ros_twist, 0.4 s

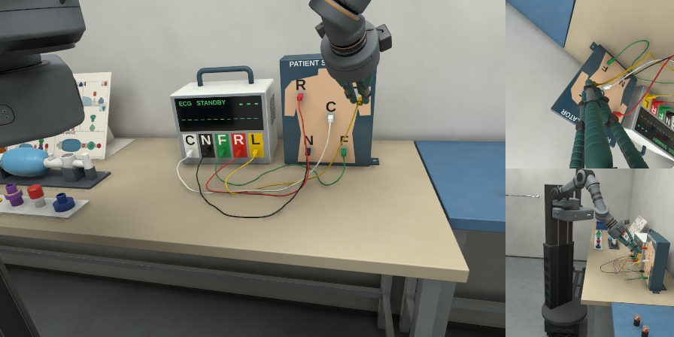R 723 -28 225, 61 41 -68, -56 -37 -74, 15. Base. Camera 128 -581 432, 43 79 -43, 86 -51 -8

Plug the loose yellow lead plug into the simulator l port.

twist: {linear: {x: 0.047, y: 0.077, z: -0.013}, angular: {x: -0.02, y: 0.02, z: 0.44}}
gripper: {position: 0.000}
cmd_vel: {linear: {x: 0.000, y: 0.000}, angular: {z: 0.000}}
